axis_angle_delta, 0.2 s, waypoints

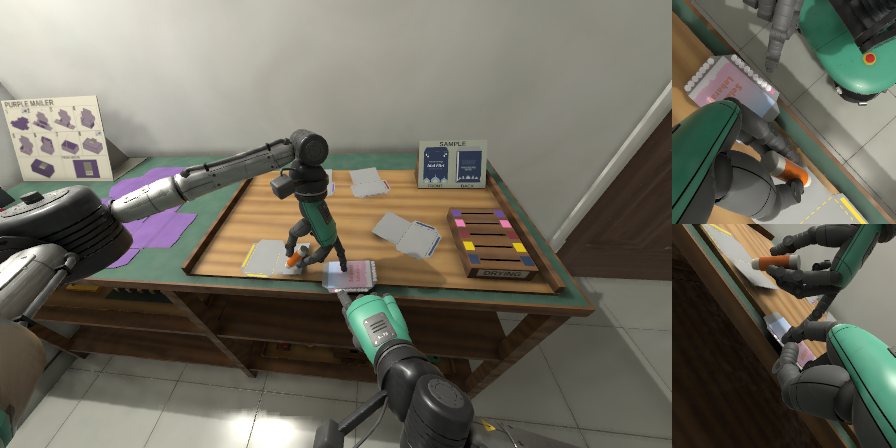R 387 75 770, 38 14 -91, 71 59 38, 0, tips 33 78 95, 29 110 121, 5 40 64, -10 38 59, -22 37 55. L 464 228 825, -22 59 -78, 10 81 58, 12, tips 15 -31 124, 21 -59 127, 4 -58 126, -20 -144 98, -20 -37 55. Base. Head 18 29. Camera 190 28 1204, 69 27 -67, 30 -95 -7

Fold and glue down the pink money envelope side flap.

right position: 0.3 -0.8 -1.4; rotation: -0.57 0.76 -0.30 0.1; thumb: 0.0 0.0 0.0; middle: 0.0 0.0 0.0; ring: 0.0 0.0 0.0; little: 0.0 0.0 0.1
left position: -0.1 0.2 -0.3; rotation: 0.92 0.38 0.09 2.0; gripper: 0.0; thumb: 0.1 -1.1 -0.3; index: -0.1 0.8 -0.3; middle: 0.0 0.5 -0.2; ring: -0.2 0.5 0.5; little: 0.0 0.1 0.1
base: 0.0 0.0 0.0
